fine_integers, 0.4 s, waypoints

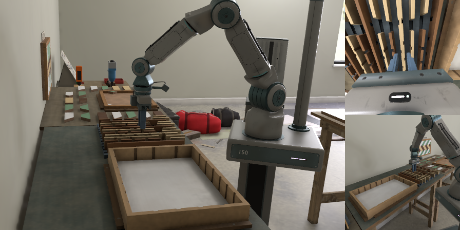R 204 -459 82, 0 0 -100, 88 47 0, 23. Base. Camera 1538 -55 502, -94 -20 -26, -22 97 5
20394,-45912,8201,-16098,-26932,3,2286,0,0,0

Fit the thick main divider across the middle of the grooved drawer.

20528,-45774,3002,-16330,-26884,15,2286,0,0,3
